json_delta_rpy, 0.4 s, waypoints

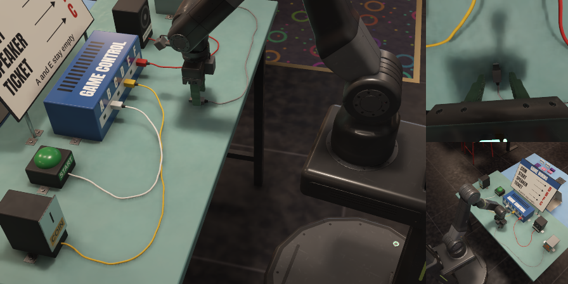R 481 -1 29, 0 0 -100, 22 -97 0, 46. Base. Camera -41 977 966, 32 -63 -71, -91 -40 -5

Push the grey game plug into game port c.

{"arm": {"position": {"x": -0.2, "y": 0.2, "z": -13.9}, "rotation": {"roll": 0.0, "pitch": 0.1, "yaw": -0.4}, "grip": 0.05}, "base": {"forward": 0.2, "left": 0.0, "turn_left": 0.0}}
